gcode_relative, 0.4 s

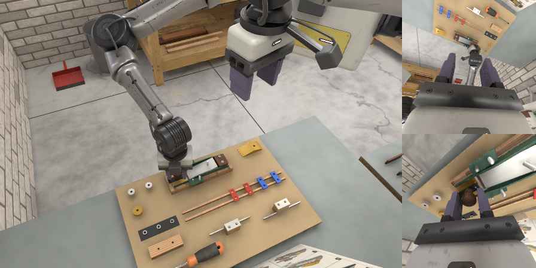R 444 -184 83, 0 0 -100, -54 84 0, 33. L 439 -1 502, 0 0 -100, 93 -36 0, 52. Base. Camera 807 115 808, -56 -33 -76, -52 86 0

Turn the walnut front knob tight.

T1 G91 G1 X-0.2 Y0.5 Z-0.3 A0.0 B-0.1 C1.7 S14.0
